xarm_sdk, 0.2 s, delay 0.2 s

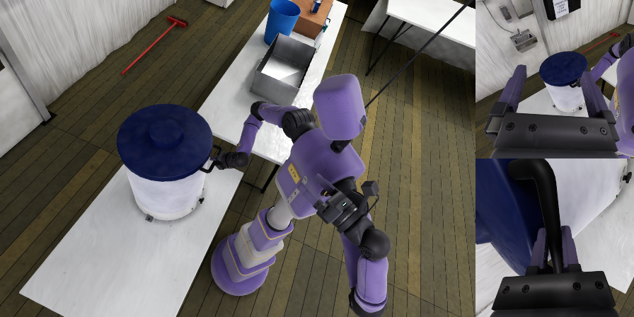R 233 -303 513, 33 -57 -76, -55 54 -64, 16. L 197 102 1020, 28 -96 -7, -91 -24 -34, 68. Camera 568 276 1552, -35 -44 -82, -91 38 18
right.set_servo_cartesian([232.7, -302.8, 513.3, -139.7, -7.6, -141.0])
right.set_gripper_position(199)
left.set_servo_cartesian([197.3, 102.5, 1019.9, -102.1, -69.7, -152.2])
left.set_gripper_position(850)

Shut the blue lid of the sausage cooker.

right.set_servo_cartesian([231.6, -302.4, 493.7, -137.6, -7.4, -141.4])
right.set_gripper_position(4)
left.set_servo_cartesian([197.3, 101.2, 1020.0, -101.8, -69.6, -152.5])
